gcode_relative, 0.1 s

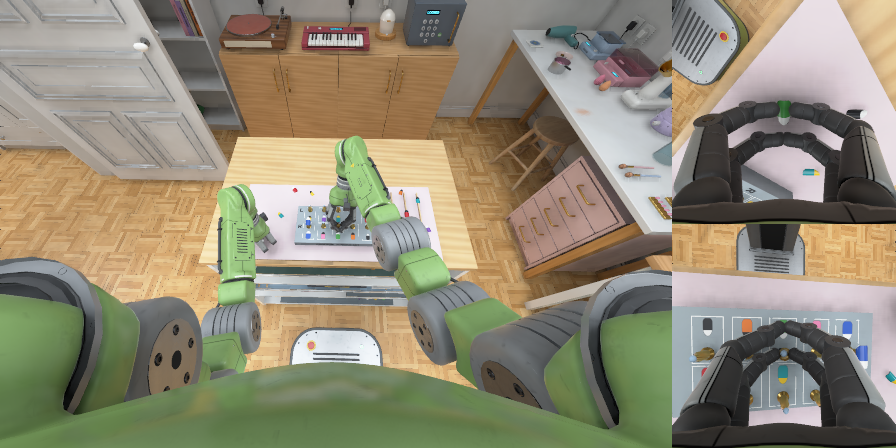R 485 -1 70, -44 12 -89, -3 99 14, 0, tips 18 -5 146, 18 8 146, -18 12 147, -18 -12 147. L 448 262 17, 2 -2 -100, 71 71 0, 8, tips 19 12 131, 18 -12 131, -18 -6 130, -18 6 130. Base. Camera 99 3 781, 48 1 -87, 2 -100 0

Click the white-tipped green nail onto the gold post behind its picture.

T1 G91 G1 X-0.5 Y-0.6 Z-1.1 A0.0 B0.0 C0.0 S0.1
T2 G91 G1 X0.4 Y0.1 Z-0.2 A0.0 B0.0 C0.0 S0.0
T2 M100 (index) 0.5 1.2 -1.1
